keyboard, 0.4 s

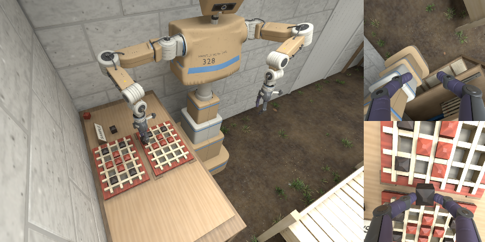R -197 800 627, 0 100 0, 58 0 -81, 28, tips 0 -22 146, 0 23 146. L 465 741 803, 0 100 0, -2 0 -100, 45, tips 0 31 146, 0 -31 146. Base. Camera 1718, 1 73 69, 100 -1 0

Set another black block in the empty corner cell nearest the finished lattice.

R> d69 f7 s61 e5 x15 L> x1
